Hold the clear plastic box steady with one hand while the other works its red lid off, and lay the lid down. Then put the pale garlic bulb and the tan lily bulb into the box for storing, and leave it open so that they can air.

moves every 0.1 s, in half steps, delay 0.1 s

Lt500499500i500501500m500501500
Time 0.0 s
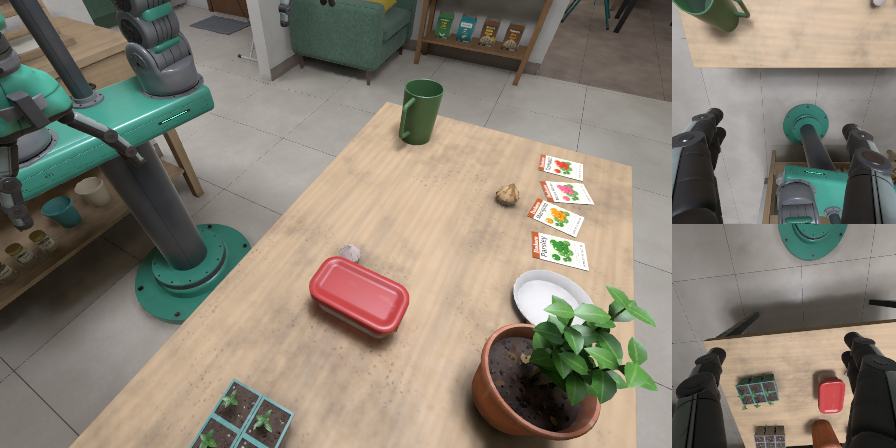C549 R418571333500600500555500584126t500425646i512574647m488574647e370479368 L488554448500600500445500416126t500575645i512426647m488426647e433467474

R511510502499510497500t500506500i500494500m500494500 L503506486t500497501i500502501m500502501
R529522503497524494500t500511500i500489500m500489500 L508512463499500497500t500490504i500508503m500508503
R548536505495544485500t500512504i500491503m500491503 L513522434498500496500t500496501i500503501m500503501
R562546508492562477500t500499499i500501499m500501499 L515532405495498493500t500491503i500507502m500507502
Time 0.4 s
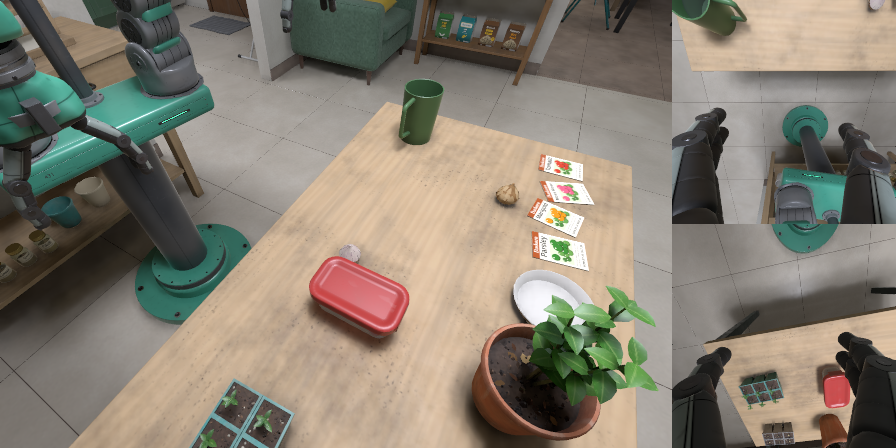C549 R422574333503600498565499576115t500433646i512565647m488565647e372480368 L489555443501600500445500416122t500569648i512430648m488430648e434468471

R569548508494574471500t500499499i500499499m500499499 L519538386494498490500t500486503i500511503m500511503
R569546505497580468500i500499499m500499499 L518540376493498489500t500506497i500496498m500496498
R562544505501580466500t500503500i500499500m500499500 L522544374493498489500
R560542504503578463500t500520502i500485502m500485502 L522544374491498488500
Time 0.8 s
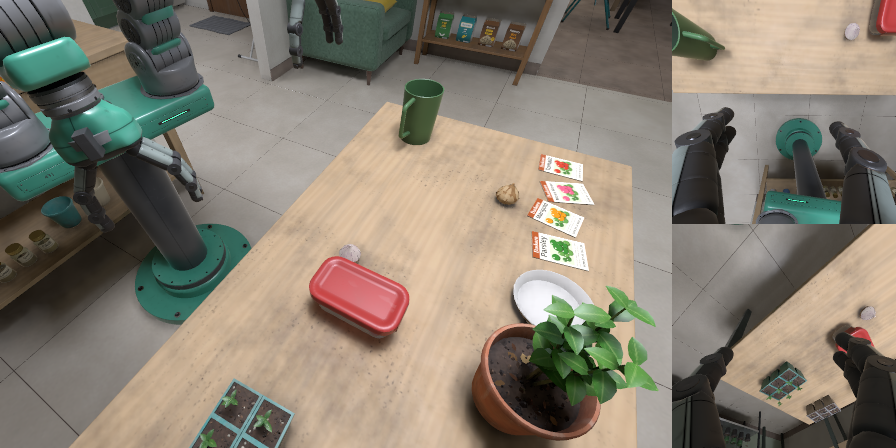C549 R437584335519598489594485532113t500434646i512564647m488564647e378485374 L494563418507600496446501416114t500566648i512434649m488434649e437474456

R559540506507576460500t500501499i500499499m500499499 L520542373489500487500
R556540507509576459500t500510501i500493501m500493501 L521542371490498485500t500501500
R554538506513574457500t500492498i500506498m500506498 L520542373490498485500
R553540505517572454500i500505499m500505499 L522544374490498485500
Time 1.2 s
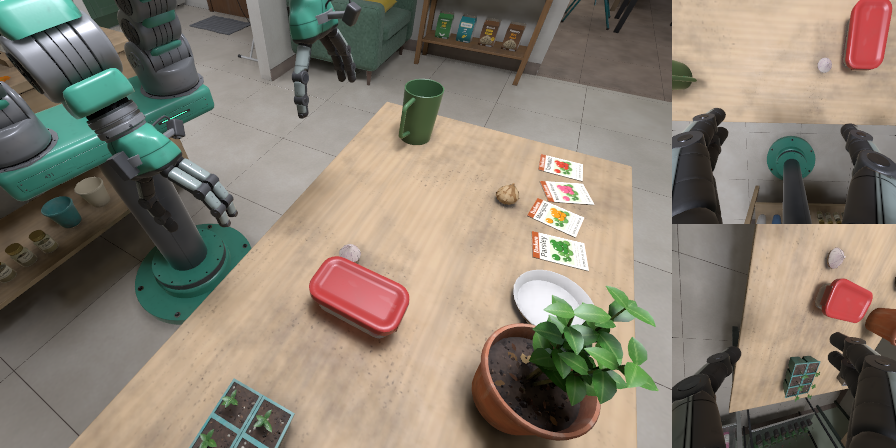C549 R450593336536591479588459477096t500444647i512557648m488557648e383491381 L499572391516598491448501415126t500573645i512428647m488428647e440484437

R554538506521570452500 L523542372488498484500
R554538506523568451500t500497499 L523544372488498484500
R554538506526564450500 L522544374489498487500
R554538506528560451500t500499500 L520542377489500487500
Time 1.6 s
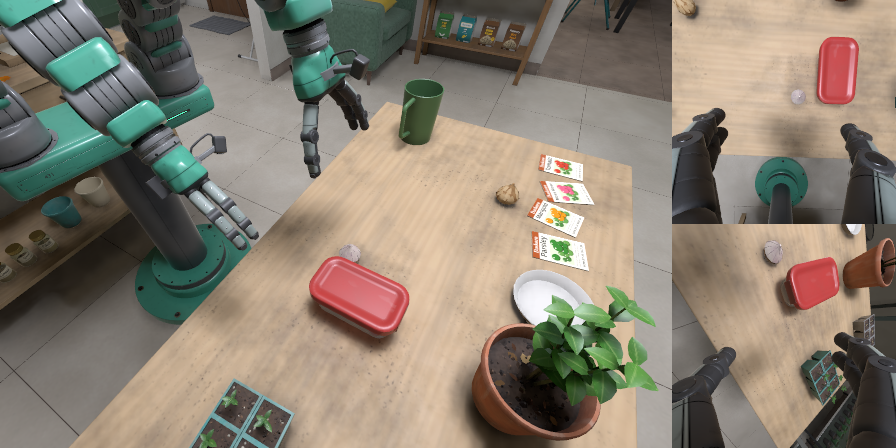C549 R462601337553580470548443433109t500437645i512563647m488563647e388499383 L504581364526595486449501414126t500573646i512428647m488428647e443497420

R551542504530556452500e509552445 L519538382489500487500
R548544505530550452500e505564438 L518540388493498489500e518574432
R548542509531546451500e507574444 L519538395492498491500e516572428
R549548507533546450500e513586452 L517546402493500492500e512582431
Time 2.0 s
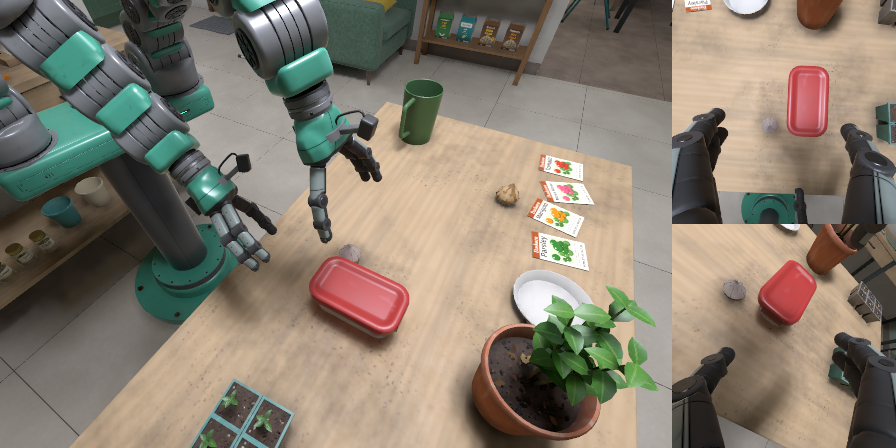C549 R473610338564567463498454411110t500436645i512563647m488563647e391510374 L508590339533592481450501414126t500573646i512428647m488428647e447513405

R548556505533544450500e521596464 L517556410493500492500e507590435
R535558504531536453500e514600464 L513564438e503578451
R521558503528530459500e497602461 L507566467e503556471
R509554501523522467500e488596465 L505560487e502534489
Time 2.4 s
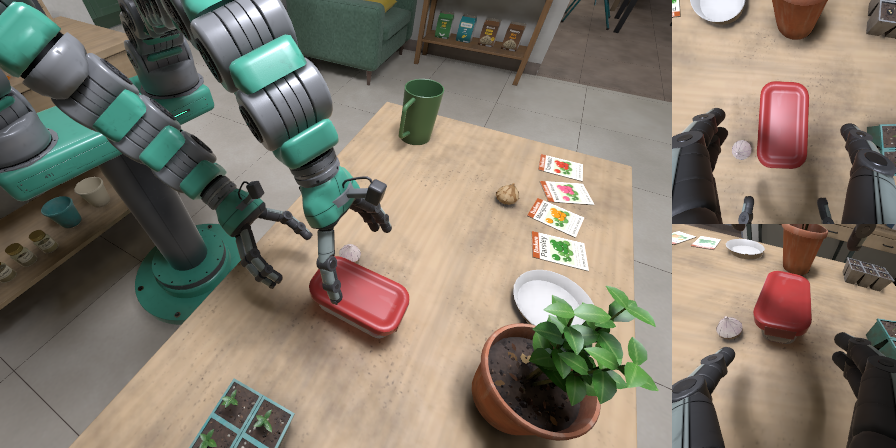C549 R481620339572555459463480409110t500436645i512563647m488563647e395529366 L511600324536591479450500413126t500573646i512428647m488428647e450531391

R503544499517516475500e487578474 L503546495499500497500e500520496
R500526500509508484500e492546486 L500528500e498510499
Le499502502
hold
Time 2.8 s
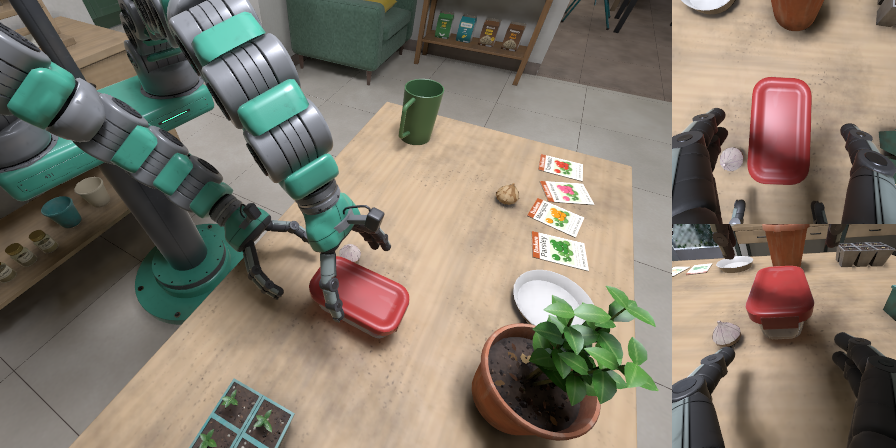C549 R482629339577547456450500413110t500436645i512563647m488563647e393545360 L511611322538590478450500413126t500573646i512428647m488428647e450537389

hold
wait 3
R518512492498502496500t500506500i500495500m500495500 L503518499t500495500i500505500m500505500
R537524484496502491500 L504538500
R547530478493500489500i500495500m500495500 L506552501t500496500i500505500m500505500
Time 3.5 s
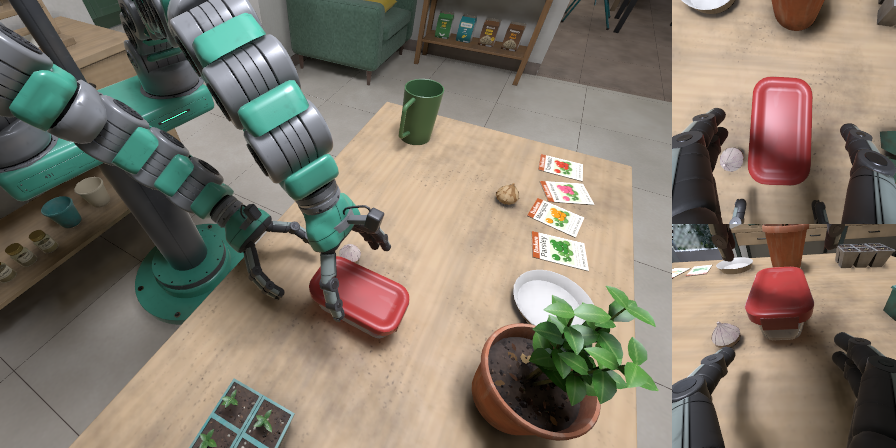C549 R482629338577547456450500413110t500436645i512563647m488563647e394546360 L512611322538590478450500413126t500573646i512428647m488428647e451538389

R550524478492500486500i500495500m500495500 L504554500498502499500t500497500i500504500m500504500
R553518473490502485500t500501500i500495500m500495500 L502550501t500497500i500504500m500504500
R555512472492502486500t500502500i500495500m500495500 L502540501t500497500i500504500m500504500
R551506472494500490500t500503500i500495500m500495500 L500524500t500497500i500504500m500504500
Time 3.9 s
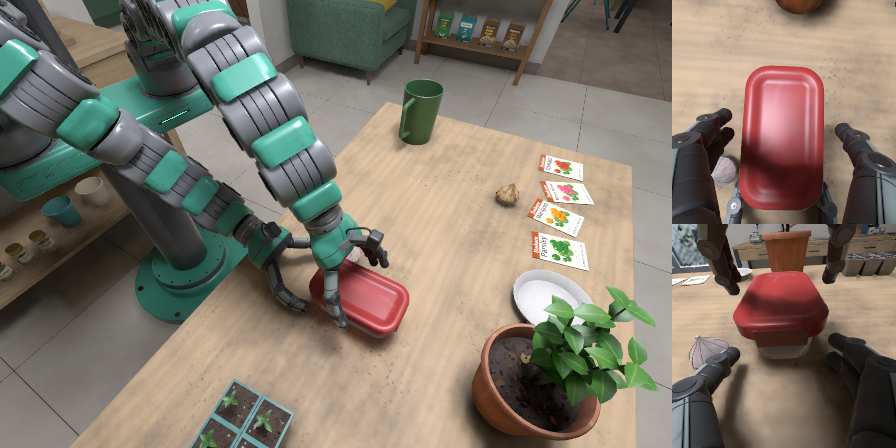C549 R494635333580536453449500414096t500442645i512555647m488555647e402557364 L513623322538590478449500414113t500566646i512436647m488436647e452543388

R541502477t500504500i500495500m500495500 Lt500497500i500504500m500504500
R525498484t500504500i500495500m500495500 Lt500497500i500504500m500504500
Rt500504500i500495500m500495500 Lt500497500i500504500m500504500
Rt500504500i500495500m500495500 Lt500497500i500504500m500504500
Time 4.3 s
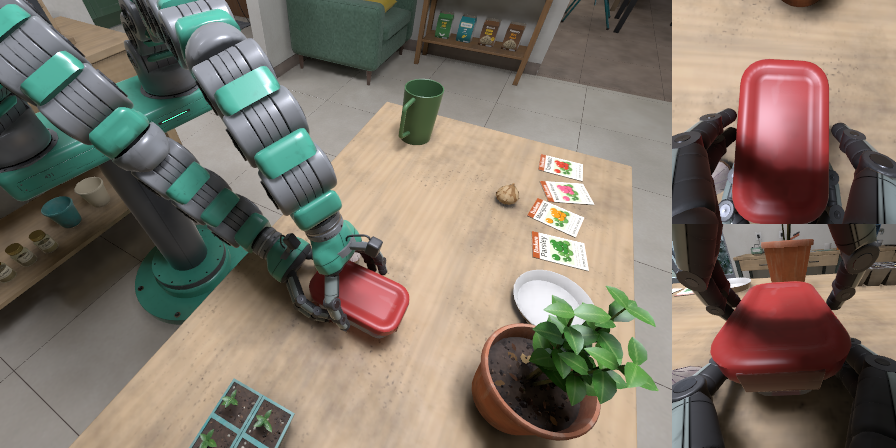C549 R503636328582531452450500414087t500446645i512549647m488549647e409562367 L513626322538590477449500414104t500562646i512441647m488441647e452545388

Rt500504500i500495500m500495500 Lt500497500i500504500m500504500
Rt500504500i500495500m500495500 Lt500497500i500504500m500504500
Rt500504500i500499500m500495500 Lt500497500i500500499m500499500
Rt500504500i500501500m500495500 Lt500497499i500499500m500499500
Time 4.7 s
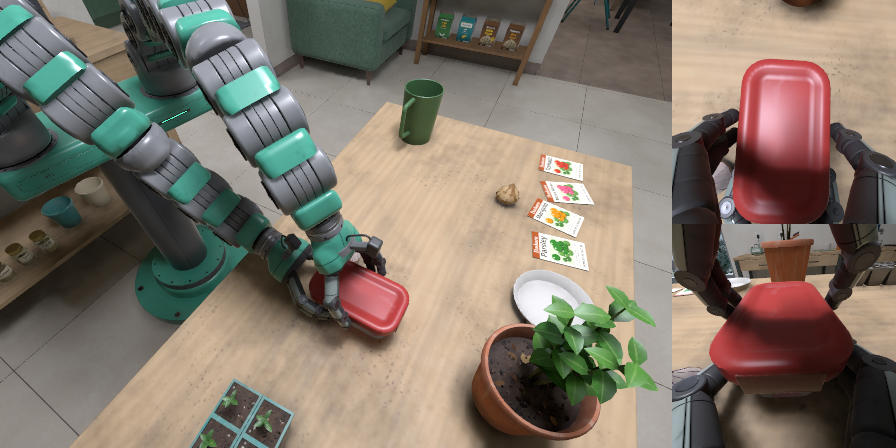C549 R503636328582531452449500414077t500450645i512545647m488544647e409562368 L513626322538590477449500414096t500558646i512445647m488445647e452545388

Rt500504500i500501500m500501500 Lt500496499
Rt500508500i500493500m500494500 Lt500501500i500502501
Rt500526497i500479498m500479497 Lt500484501i500517501m500515501
Rt500541489i500466493m500465492 Lt500465497i500531499m500529499
Rt500545485i500463491m500463490 Lt500451490i500540495m500539496
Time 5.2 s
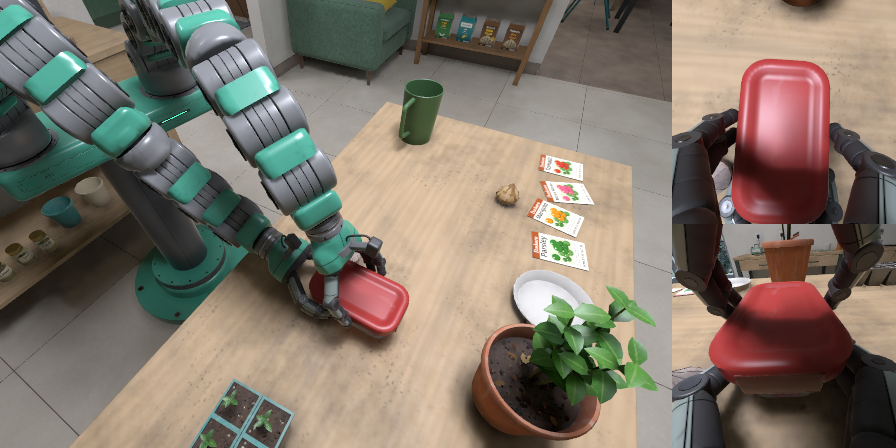C549 R503636328582531452449500414071t500455646i512544647m488542647e409562368 L513626322538590477449500414093t500555646i512445647m488445647e452545388

Rt500547484i500461490m500461489
Rt500546484m500460489 Lt500451489i500540495m500538496
hold
Li500540494m500539495
hold
R500502500 L500496500
R500504500 L500492500
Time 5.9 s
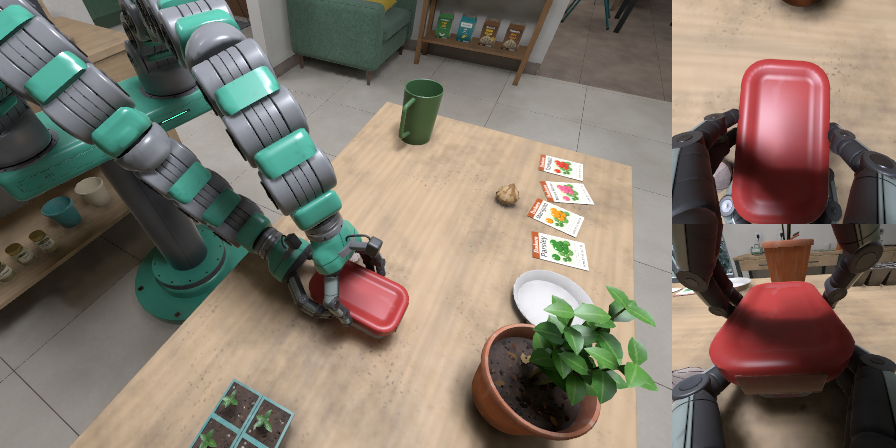C549 R503636328582531452449500414069t500456645i512543646m488542646e409562368 L513626322538590477449500414090t500554646i512446647m488446647e452545388

L502488501
R500506500500500500500 L500484500
L500480500
R497510501 L501476498
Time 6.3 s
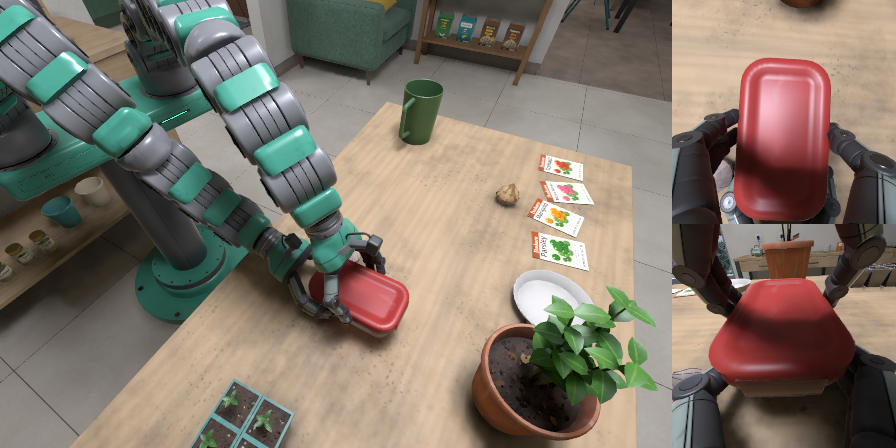C549 R503635328582530452449500414069t500456645i512543646m488542647e410563368 L512624322538590478449500414090t500554646i512446647m488446647e452544388

L503472499
L500478500
L501482498
R499504502 L504480498
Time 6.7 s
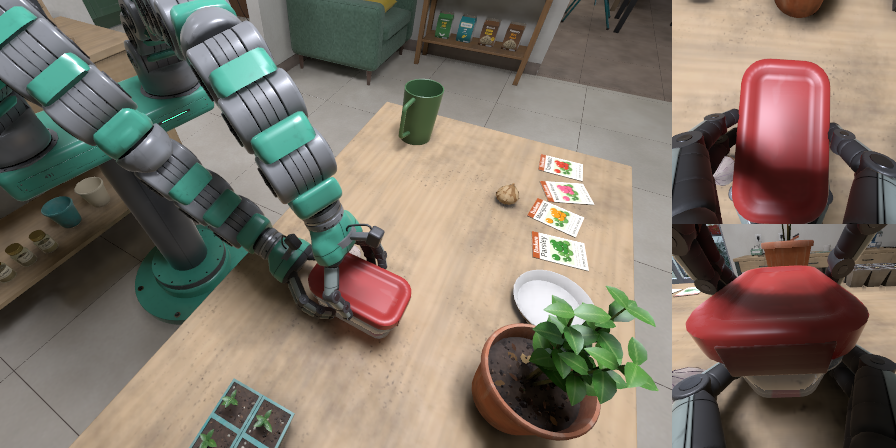C549 R503636328582531452449500414069t500456645i512543646m488542646e410563368 L513620322538590477449500414090t500554646i512446647m488446647e452542389

R500500500 L504482498
R500498500 L504486498
L503492499
hold
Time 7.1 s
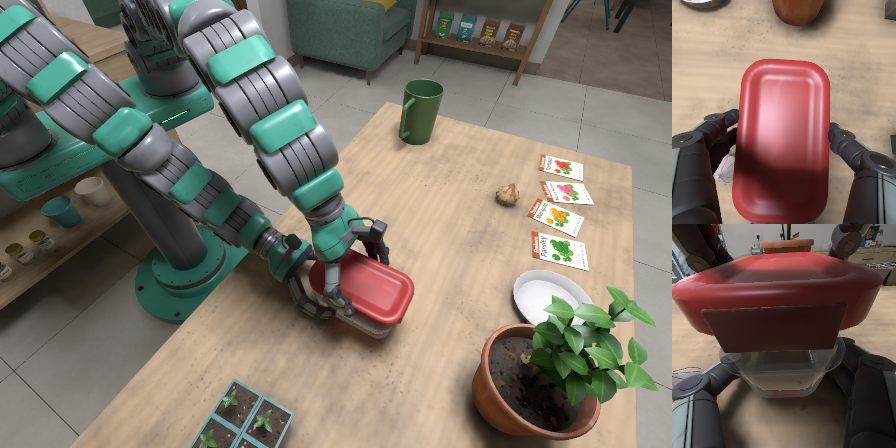C549 R503636328582531452449500414069t500456645i512543646m488542646e410563368 L513616322538590477449500414090t500554646i512446647m488446647e452541389

hold
hold
Rt500524496i500479498m500479497 L515492513t500457492i500535496m500534497
Rt500501500i500500501m500500501 L533484531t500464495i500529497m500528498
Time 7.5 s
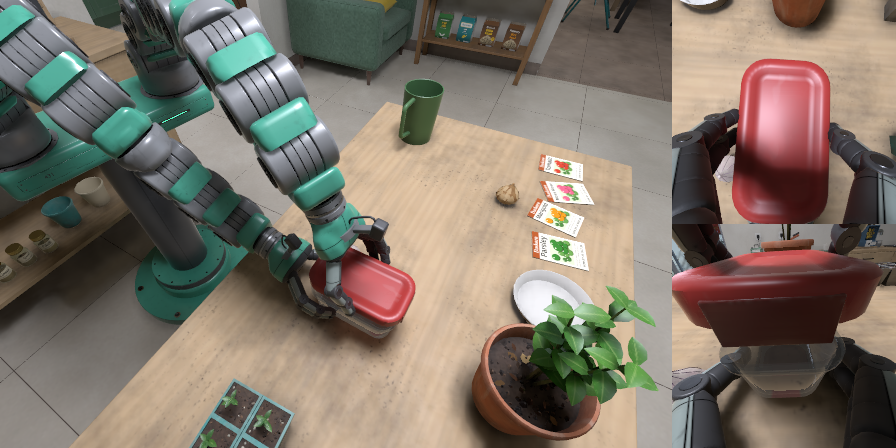C549 R503636328582531452449500414069t500456645i512543646m488542646e409562368 L514616322538590477449500414090t500554646i512446647m488446647e452541389

Rt500499500i500501500m500501500 L554486547t500471498i500524499m500523500
Rt500499500i500501500m500501500 L568494558t500476499i500520500m500519500
Rt500499500i500501500m500501500 L585504572t500479500i500518500m500517500
Rt500498500i500502500m500502500 L594512582t500480500i500516500m500515500
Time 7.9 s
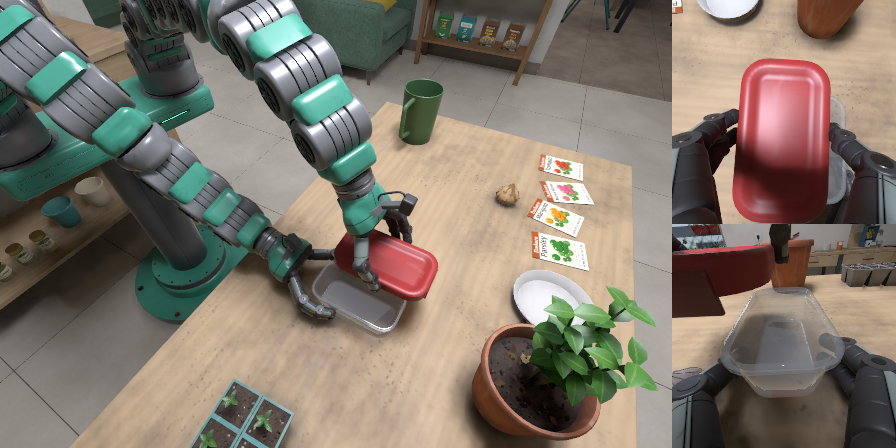C549 R503635328582531452449500414074t500453645i512546647m488544647e409562368 L524614331538590478449500414091t500554646i512446647m488446647e459538395

Rt500492500i500508499m500509499 L592516581t500482500i500515500m500514500
R496498502t500492500 L577518567i500514500m500513500
R479496513504500505500t500495500i500505500m500506500 L567524557t500483500m500512500
R459492523507500511500 L553530544t500484500i500513500
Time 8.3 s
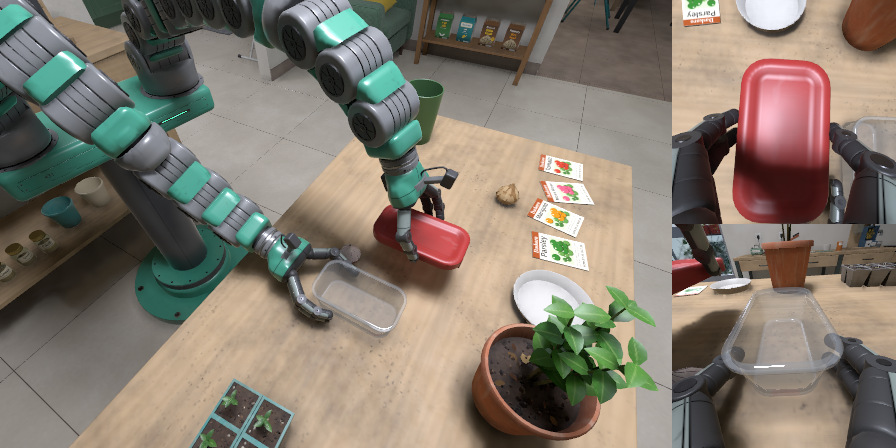C549 R502635328582531452449500414089t500446645i512552646m488551646e409562368 L544617349538590477449500414092t500555646i512446646m488446647e471540405

R443488532511500520500 L538538534
R435480532516500528500 L527544525m500512501
R440474528516500528500 L517552514t500485501
R450462515513500521500 L508558509
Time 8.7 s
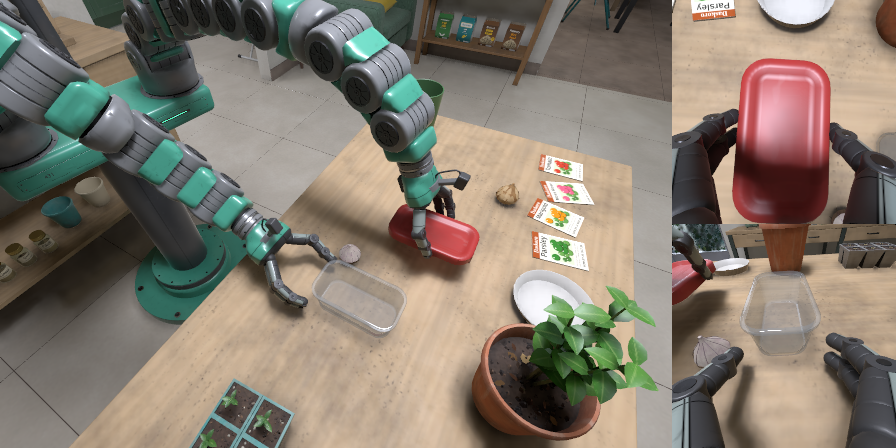C549 R490632335576548455449500414090t500446645i512554647m488553647e400551364 L552626355538590478449500414092t500555646i512446646m488445646e478547410

R460454498508500514500 L504552505
R466448483 L503536502t500484500i500512501m500511501
R470446469 L502520501
R468446459502500501500
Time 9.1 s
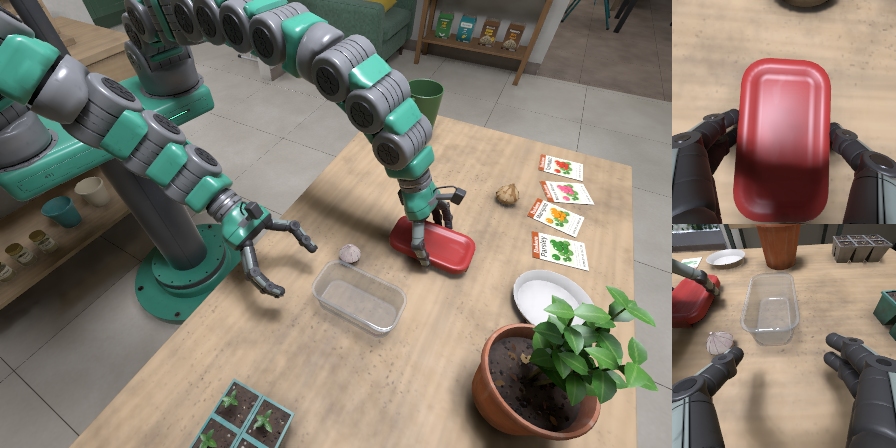C549 R482624334571555457449499414090t500446645i512554647m488553647e393536360 L553635357538590477449500414092t500555646i512446646m488446647e480553410

R460458454
R449472448
R435482437
R423488426
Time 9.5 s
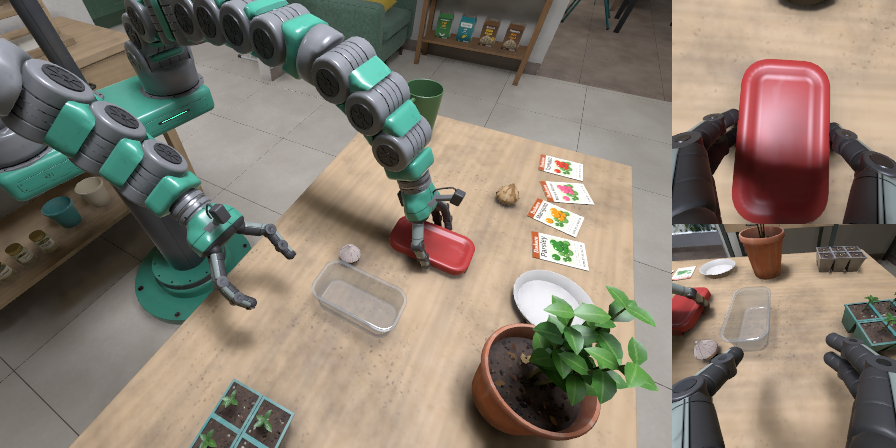C549 R472614323571556457449500414090t500446645i512554647m488553647e382529353 L553636357538590477449500414092t500555646i512445646m488445647e480554410

R415490419
R416492422
R434494439
R457496459
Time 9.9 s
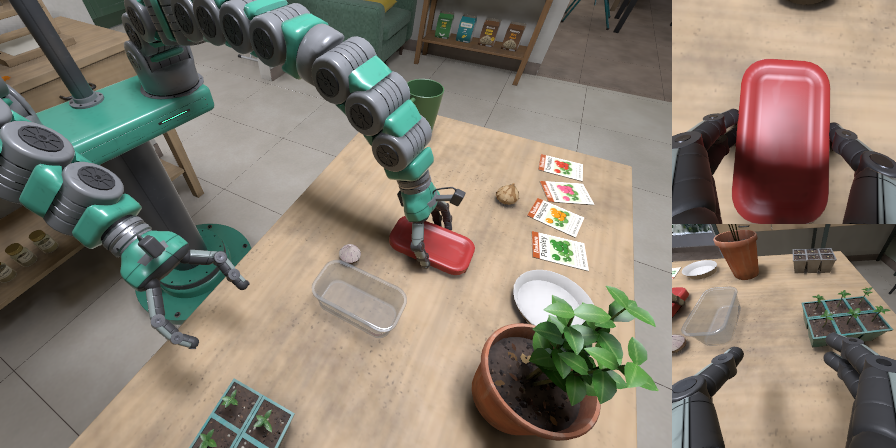C549 R455612306571556457449500414090t500446645i512554647m488553647e362528339 L553636357538590477449500414092t500555646i512445646m488445647e480554410

R479498481
hold
hold
hold
Lt500493500i500506500m500506500
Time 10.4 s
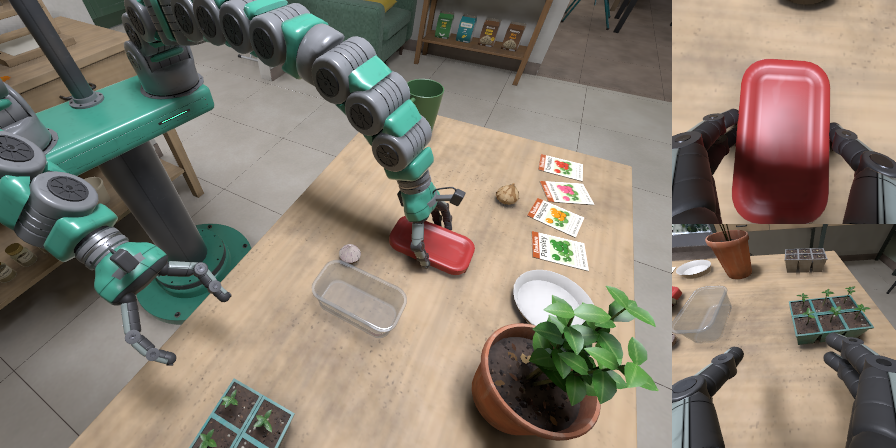C549 R451612303571556457449500414090t500446645i512554647m488553647e356529336 L553636357538590477449500414092t500555646i512445646m488445647e480554410

Lt500501500i500500501m500500501
Li500499500m500499500
Lt500501500i500498500m500498500
Lt500501500i500498500m500498500
Lt500502500i500498500m500498500
hold
Lm500500499
L500488500t500501500m500500499
L500466500m500500499
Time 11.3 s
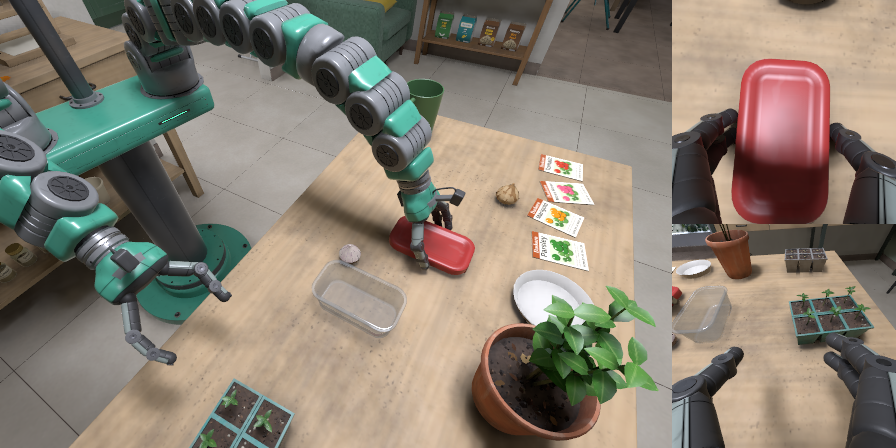C549 R451612303571556457449500414090t500446645i512554647m488553647e356529336 L553636357538590477449500414099t500559646i512442647m488442647e480554410

L500444500m500500501
L498430499502504501500m500500501
L492428498506510501500
L482440499511520502500
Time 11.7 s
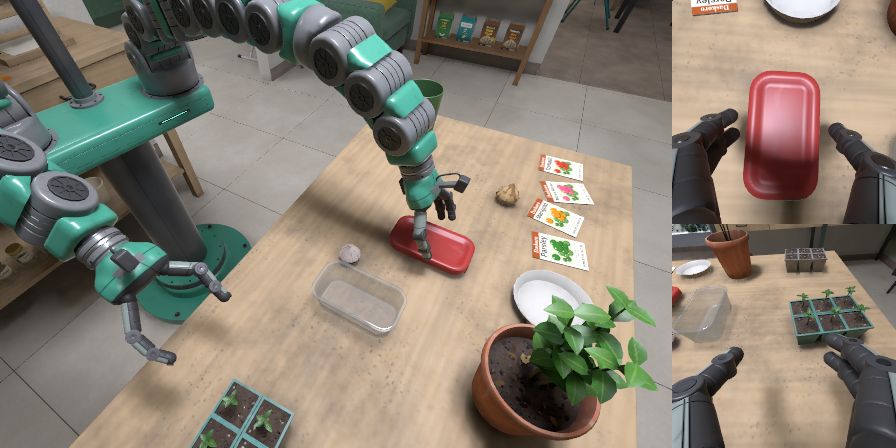C549 R451612303571556457449500414090t500446645i512554647m488553647e356529336 L553626357537590477448500414100t500559646i512442647m488442647e479547411

L470456496514530503500
L460468498518536505500
L445480496519544506500
L430488494522556510500e493484500
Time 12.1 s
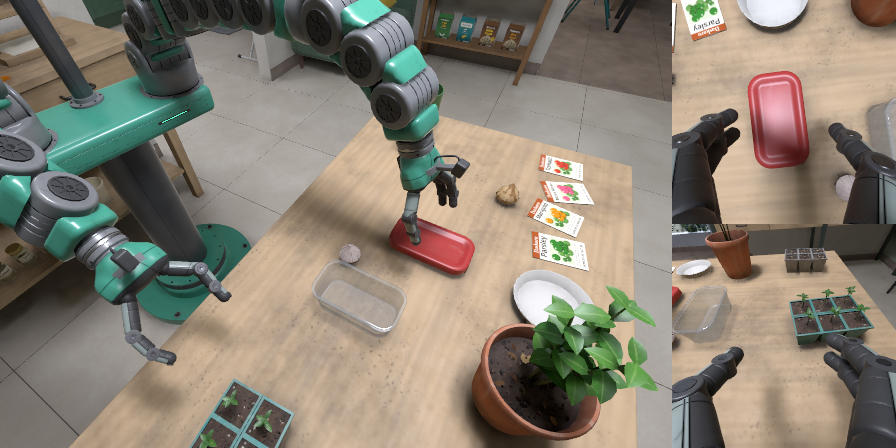C549 R451612303571556457449500414090t500446645i512554647m488553647e356529336 L547615356532593479432507427100t500559646i512442647m488442647e477540411

L418494494525566512500e496492500
L410496492524576514500
L406496490521580516500
L404498491515578518500
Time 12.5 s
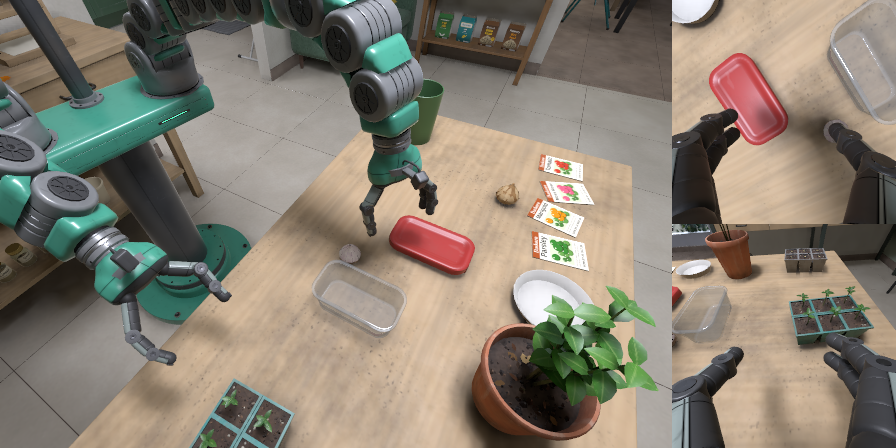C549 R451612303571556457449500414090t500446645i512554647m488553647e356529336 L529613355516597484406510467100t500559646i512442647m488442647e474536410

R500500500 L413506491512564516500
L434514494507544511500
L459526495505526507500
L481534496
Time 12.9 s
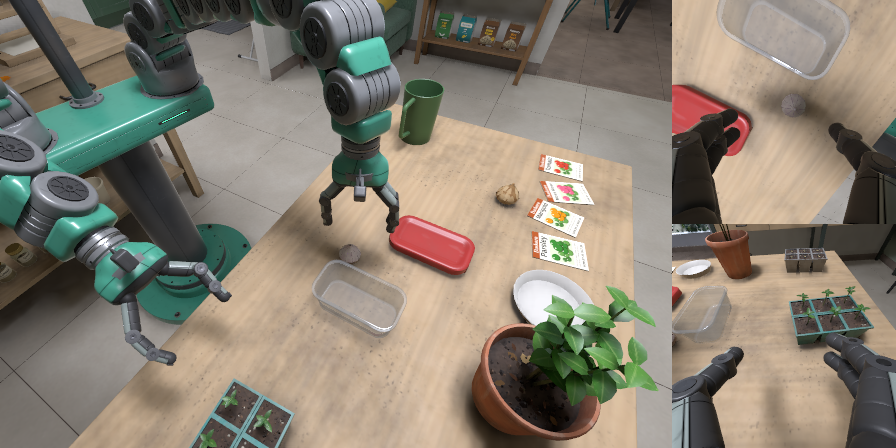C549 R451612303571556457449500414090t500446645i512554647m488553647e356529336 L511614353501599489401502514100t500559646i512442647m488442647e471535409

L495530497499502502500
L498516499
hold
L501500498
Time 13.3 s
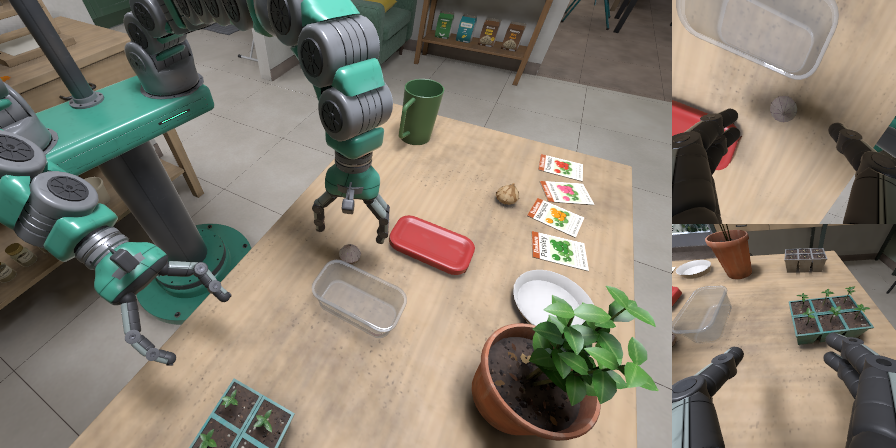C549 R451612303571556457449500414090t500446645i512554647m488553647e356529336 L509620353499599490402500518100t500559646i512442647m488442647e471538408

hold
hold
hold
hold
L498522499t500495500i500505500m500504500
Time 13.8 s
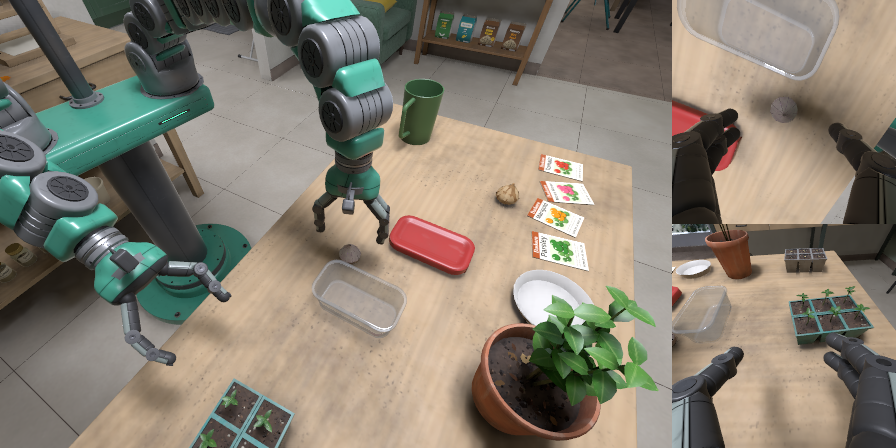C549 R451612303571556457449500414090t500446645i512554647m488553647e356529336 L509620353499599489402501518100t500559646i512442647m488442647e471538408

L498546496
L498562496i500505500m500504500
L497568498t500498500i500505500m500504500
L498558499t500498500i500505500m500504500
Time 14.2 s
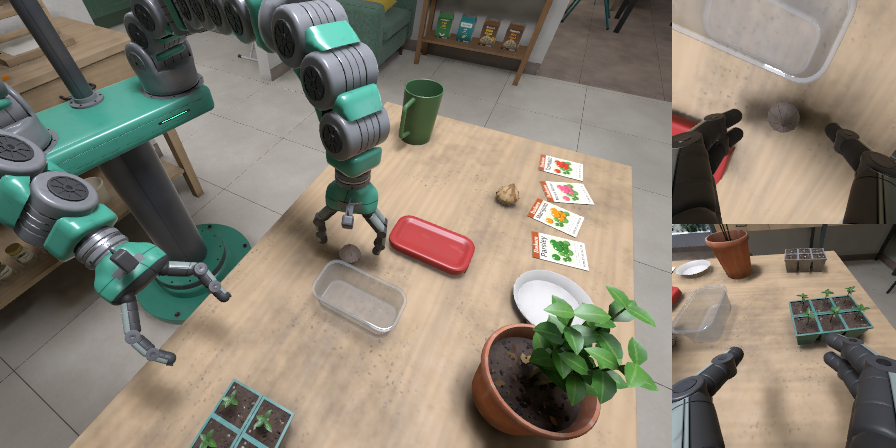C549 R451612303571556457449500414090t500446645i512554647m488553647e356529336 L509630352498599490402500518091t500555646i512447647m488446647e472542407

L501542498500500500500t500498500i500505500m500504500
L501520498t500497500i500505500m500504500
Lt500497500i500505500m500504500
Lt500496500i500505500m500504500
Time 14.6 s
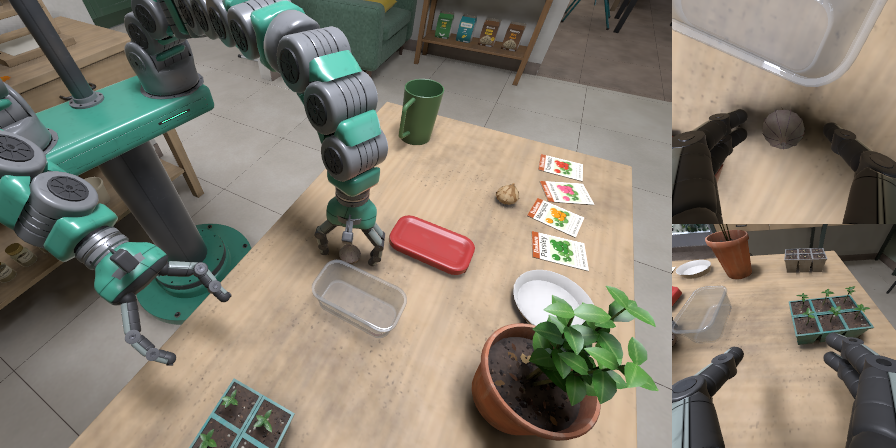C549 R451612303571556457449500414090t500446645i512554647m488553647e356529336 L509637351498599490402500518083t500552646i512453646m488451647e472548406

L499500502t500496500i500505500m500505500
Lt500496500i500505500m500505500
Lt500497500i500505500m500505500
Lt500497500i500505500m500505500
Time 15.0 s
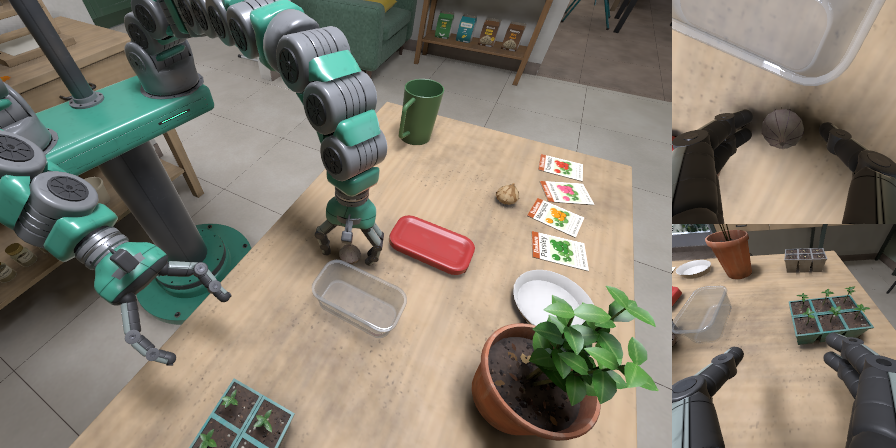C549 R451612303571556457449500414090t500446645i512554647m488553647e356529336 L509637352498599490402500518073t500548646i512459646m488456647e472548406

Lt500496500i500505500m500505500
Lt500496500i500505500m500505500
Lt500495500i500505500m500505500
Lt500495500i500505500m500505500
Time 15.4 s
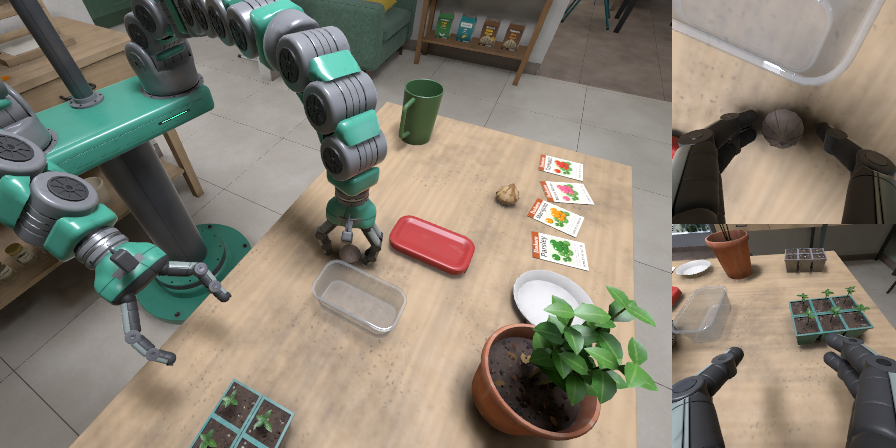C549 R451612303571556457449500414090t500446645i512554647m488553647e356529336 L509637352498599490402500518063t500543646i512464647m488462647e472548406

Lt500495500i500505500m500505500
Lt500495500i500505500m500505500
Lt500495500i500505500m500505500
Lt500495500i500505500m500505500
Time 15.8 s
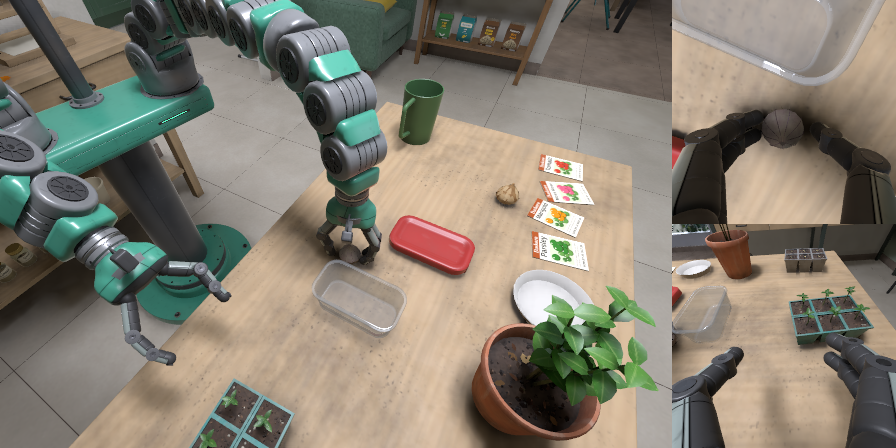C549 R451612303571556457449500414090t500446645i512554647m488553647e356529336 L509637352498599490402500518051t500537646i512470647m488468647e472548406

Lt500495500i500505500m500506500
Lt500495500i500505500m500506500
Lt500495500i500505500m500506500
Lt500499500i500501500m500506500
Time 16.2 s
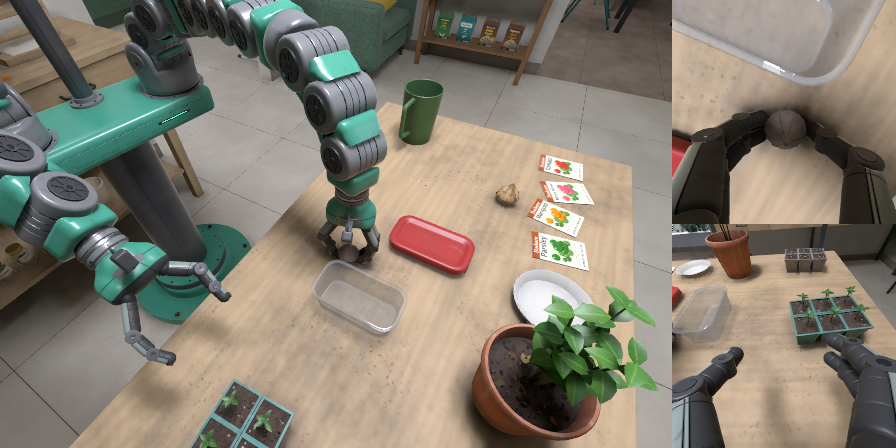C549 R451612303571556457449500414090t500446645i512554647m488553647e356529336 L509637352498599490402500518040t500532646i512475647m488474647e472548406

Lt500498500i500501500m500501500
Lt500494499i500504499m500503499
Lt500491498i500506498m500505498
Lt500490497i500508498m500507498
Li500507498
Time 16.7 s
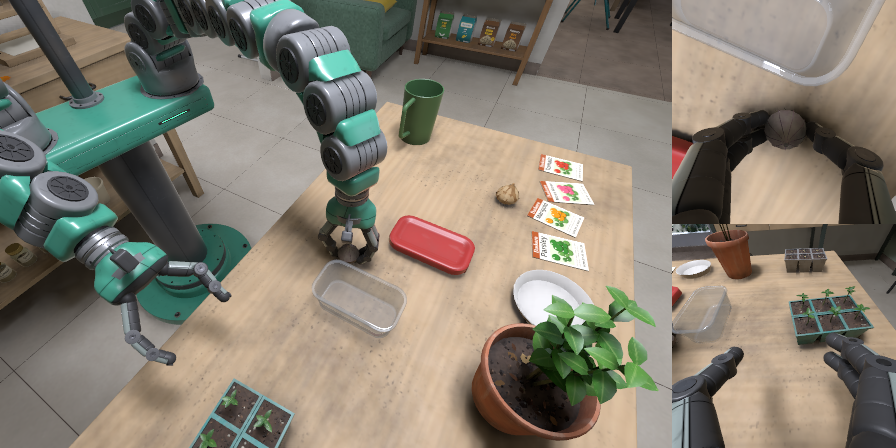C549 R451612303571556457449500414090t500446645i512554647m488553647e356529336 L509637352498599490402500518038t500531646i512476647m488476647e472548406

L500496500t500490498i500508498m500507498
L500482500
L500464500500502500500
L501442503494506499500
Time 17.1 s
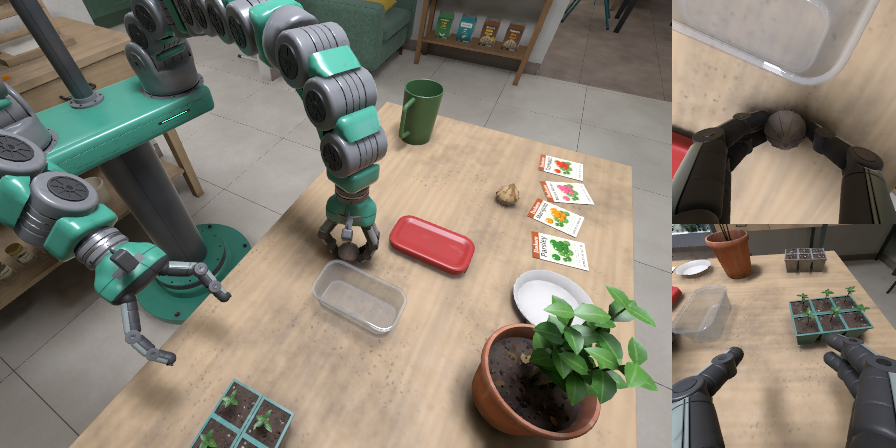C549 R451612303571556457449500414090t500446645i512554647m488553647e356529336 L508635352498599490402500518037t500530645i512476647m488476647e472547406

L501430503489512496500
L500434500487514495500
L501444494487514495500
L505458487487514495500
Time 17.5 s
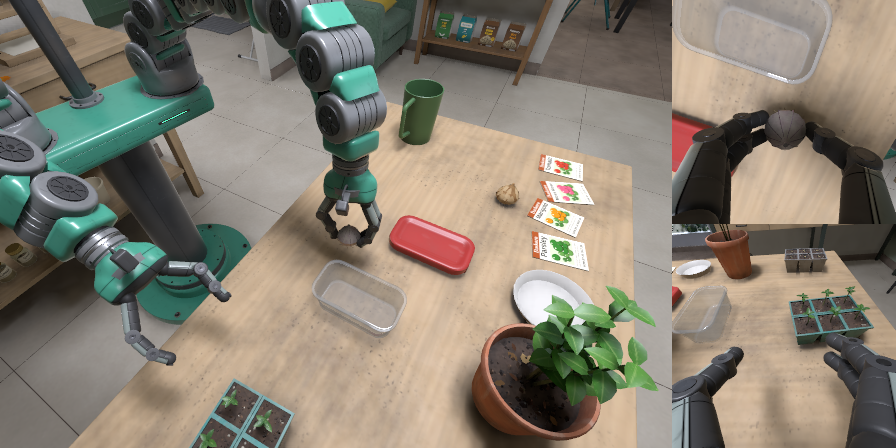C549 R451612303571556458449500414090t500446645i512554647m488553647e356529336 L508621351500598482404505526037t500530646i512476647m488476647e470535410

L507468476485514494500
L508480466486514492500
L510490458484516491500e507516504
L515504446481520489500
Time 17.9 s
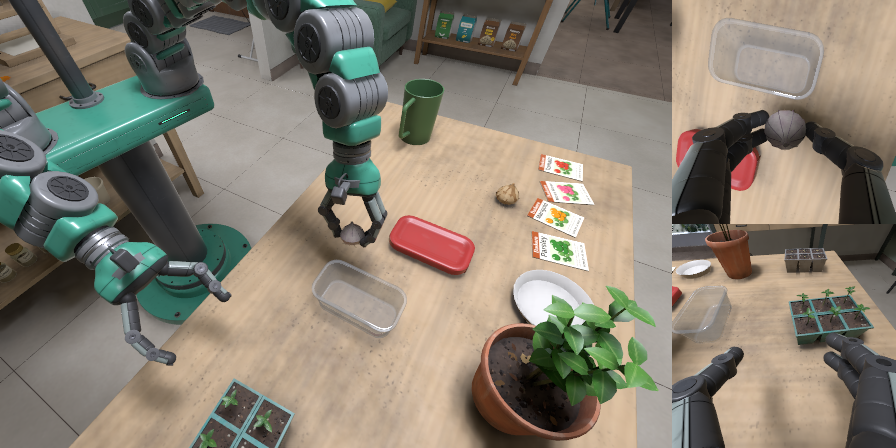C549 R451612303571556457449500414090t500446645i512554647m488553647e356529336 L510615345503596472407513536037t500530646i512476647m488476647e469531412

L518516437477522487500
L515520433480520486500
L513510436482516487500
L512498447487510490500
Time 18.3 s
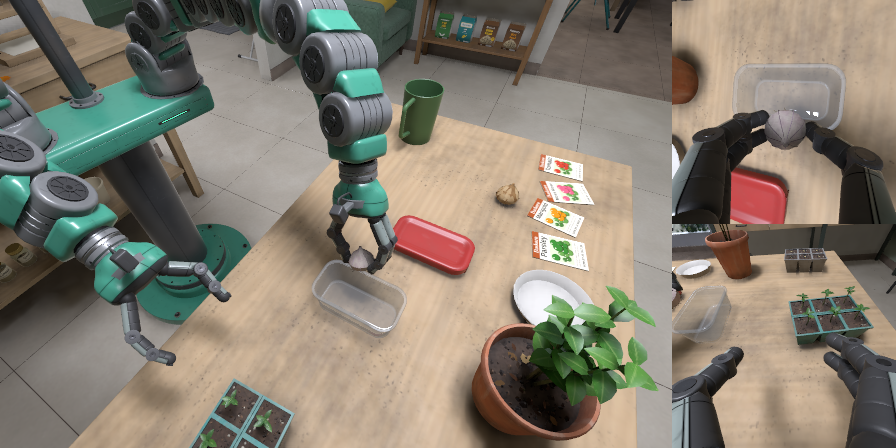C549 R451612303571556457449500414090t500446645i512554647m488553647e356529336 L514617332506591459415527546037t500530646i512476647m488476647e472540411

L508496461491506495500
L505494475
hold
hold
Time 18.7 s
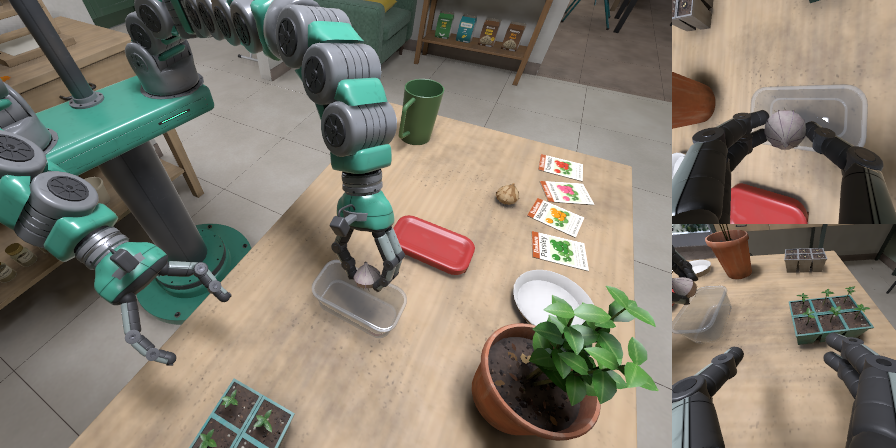C549 R451612303571556457449500414090t500446645i512554647m488553647e356529336 L515616325507588454418532548037t500530646i512476647m488476647e474547408

L501500503
hold
hold
hold
L500518496501500498500
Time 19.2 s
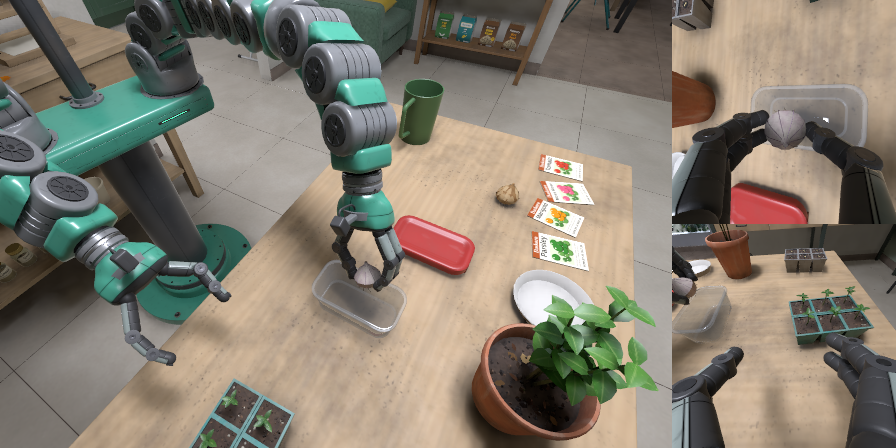C549 R451612303571556457449500414090t500446645i512554647m488553647e356529336 L515616325508588454418532548037t500530646i512476647m488476647e474547409

L502536492
L503552488
L503558486
L502552485498500499500
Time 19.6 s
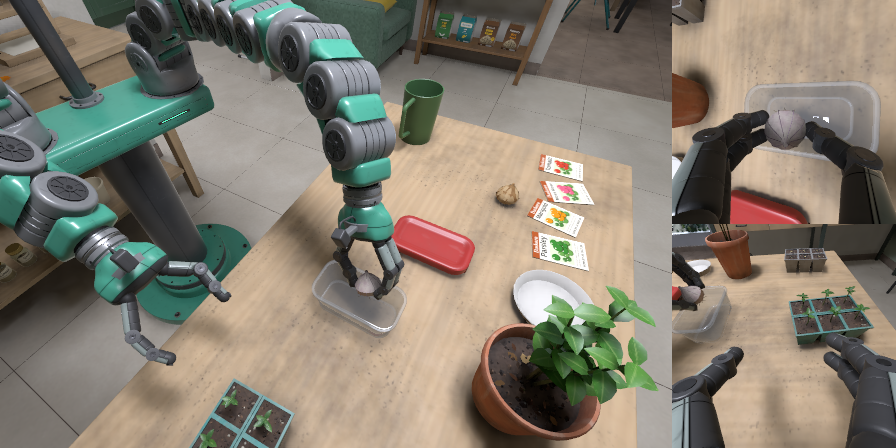C549 R451612303571556457449500414090t500446645i512554647m488553647e356529336 L516623324508589454418532548037t500530646i512476647m488476647e474552407

L503544488
L501536491
L500526493
L499514497
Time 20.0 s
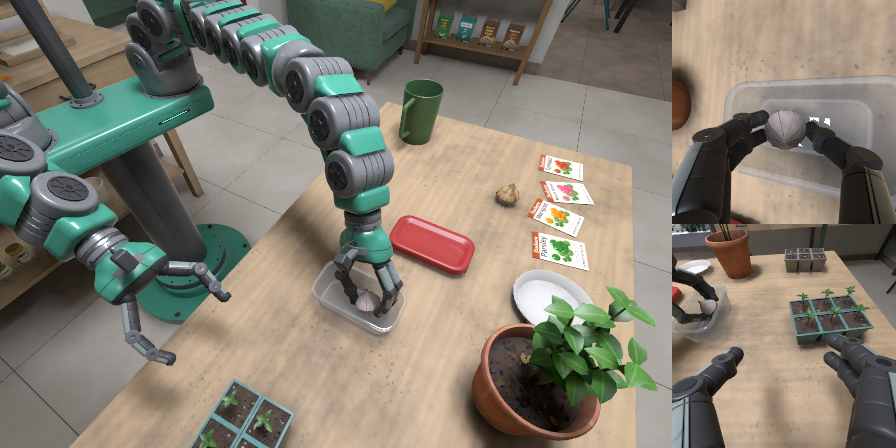C549 R451612303571556457449500414090t500446645i512554647m488553647e356529336 L516633321508588454418533548037t500530646i512476647m488476647e475561405

hold
hold
Lt500493499i500506499m500506499
Lt500498500i500502500m500502500
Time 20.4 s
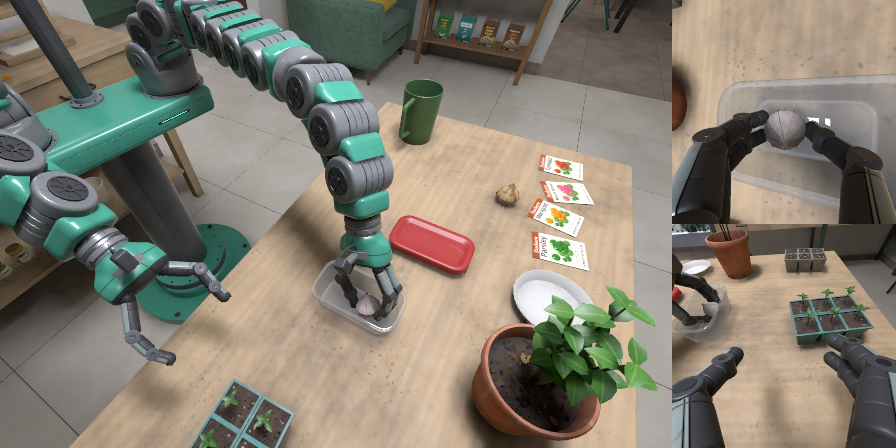C549 R451612303571556457449500414090t500446645i512554647m488553647e356529336 L516634320508588453418533548037t500530645i512476647m488476647e475562404

Lt500501500i500499500m500499500
Lt500502500m500499500
Lt500503500i500499500m500499500
Li500499499m500499499
